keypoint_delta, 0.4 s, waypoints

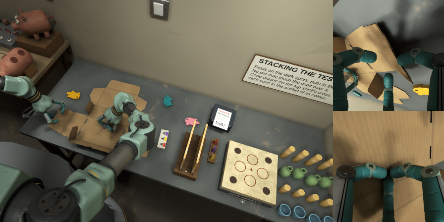R -262 1027 567, -49 87 -5, -52 -25 81, 7, tips 0 -12 132, 10 6 133, -10 6 133. L -500 985 583, 36 93 -9, -90 37 24, 40, tips 0 24 128, 26 -15 133, -26 -15 133. Base. Camera 1034, 5 84 55, 100 -6 0

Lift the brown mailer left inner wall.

R499515498505501488492495508t500496504i500500499m487506508 L490535503479504505490509502t500504504i500500500m500499500 B500500499
